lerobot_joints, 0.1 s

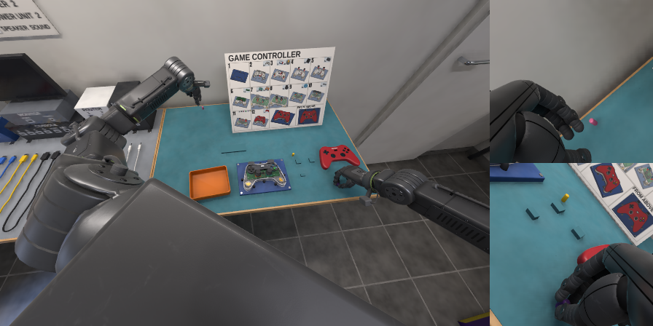R joints 77 53 -106 106 67 -30 11, 491 -149 18, 0 0 -100, 63 78 0, 2, tips 12 32 105, 20 45 105, 6 48 105, -8 34 54, -18 33 49. L joints 26 63 -20 92 39 -73 49, 537 497 102, 0 0 -100, -81 -58 0, 17, tips 13 -24 104, 20 -54 105, 5 -54 105, -8 -34 56, -18 -33 50. Torso joints 761. Base. Head 29 59. Camera 113 34 566, 45 25 -86, 48 -88 0
{"right_j1.pos": 76.6, "right_j2.pos": 53.3, "right_j3.pos": -105.8, "right_j4.pos": 105.7, "right_j5.pos": 66.6, "right_j6.pos": -30.2, "right_j7.pos": 11.0, "right_grip.pos": 2, "right_thumb_x.pos": 12.4, "right_thumb_y.pos": 31.9, "right_thumb_z.pos": 104.8, "right_index_x.pos": 20.3, "right_index_y.pos": 45.0, "right_index_z.pos": 105.3, "right_middle_x.pos": 5.6, "right_middle_y.pos": 47.9, "right_middle_z.pos": 105.3, "right_ring_x.pos": -8.2, "right_ring_y.pos": 34.0, "right_ring_z.pos": 54.0, "right_little_x.pos": -17.8, "right_little_y.pos": 32.7, "right_little_z.pos": 48.9, "left_j1.pos": 25.8, "left_j2.pos": 63.0, "left_j3.pos": -20.1, "left_j4.pos": 91.9, "left_j5.pos": 38.8, "left_j6.pos": -72.8, "left_j7.pos": 48.6, "left_grip.pos": 21, "left_thumb_x.pos": 12.5, "left_thumb_y.pos": -24.5, "left_thumb_z.pos": 104.4, "left_index_x.pos": 19.6, "left_index_y.pos": -53.6, "left_index_z.pos": 105.2, "left_middle_x.pos": 5.1, "left_middle_y.pos": -54.3, "left_middle_z.pos": 104.9, "left_ring_x.pos": -8.4, "left_ring_y.pos": -33.8, "left_ring_z.pos": 55.5, "left_little_x.pos": -18.2, "left_little_y.pos": -32.9, "left_little_z.pos": 50.1, "t1.pos": 761.4, "forward.pos": 0.0, "left.pos": 0.0, "turn_left.pos": 0.0, "pan.pos": 28.8, "tilt.pos": 58.6}

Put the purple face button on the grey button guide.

{"right_j1.pos": 76.6, "right_j2.pos": 53.3, "right_j3.pos": -105.8, "right_j4.pos": 105.7, "right_j5.pos": 66.6, "right_j6.pos": -30.2, "right_j7.pos": 11.0, "right_grip.pos": 1, "right_thumb_x.pos": 13.2, "right_thumb_y.pos": 35.5, "right_thumb_z.pos": 104.0, "right_index_x.pos": 19.6, "right_index_y.pos": 43.3, "right_index_z.pos": 104.9, "right_middle_x.pos": 5.5, "right_middle_y.pos": 46.0, "right_middle_z.pos": 104.7, "right_ring_x.pos": -8.2, "right_ring_y.pos": 34.5, "right_ring_z.pos": 53.3, "right_little_x.pos": -18.3, "right_little_y.pos": 32.7, "right_little_z.pos": 49.2, "left_j1.pos": 25.8, "left_j2.pos": 63.0, "left_j3.pos": -20.1, "left_j4.pos": 91.9, "left_j5.pos": 38.8, "left_j6.pos": -72.8, "left_j7.pos": 48.6, "left_grip.pos": 21, "left_thumb_x.pos": 12.7, "left_thumb_y.pos": -24.4, "left_thumb_z.pos": 104.4, "left_index_x.pos": 19.6, "left_index_y.pos": -53.3, "left_index_z.pos": 105.3, "left_middle_x.pos": 5.1, "left_middle_y.pos": -53.8, "left_middle_z.pos": 105.0, "left_ring_x.pos": -8.4, "left_ring_y.pos": -33.8, "left_ring_z.pos": 55.4, "left_little_x.pos": -18.0, "left_little_y.pos": -33.0, "left_little_z.pos": 50.1, "t1.pos": 761.4, "forward.pos": 0.2, "left.pos": 0.0, "turn_left.pos": 0.0, "pan.pos": 28.8, "tilt.pos": 58.6}
